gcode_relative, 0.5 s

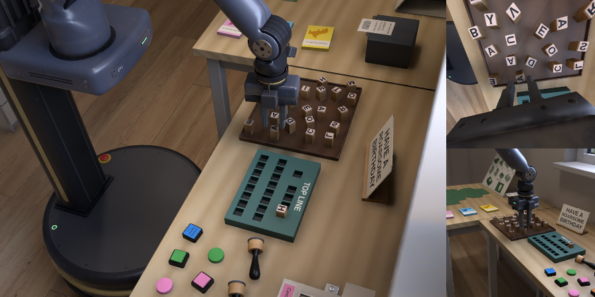R 558 -33 59, 0 0 -100, 99 14 0, 28. Base. Camera 850 -839 869, -33 62 -72, 92 37 -10

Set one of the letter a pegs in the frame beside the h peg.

G91 G1 X0.6 Y0.6 Z-17.4
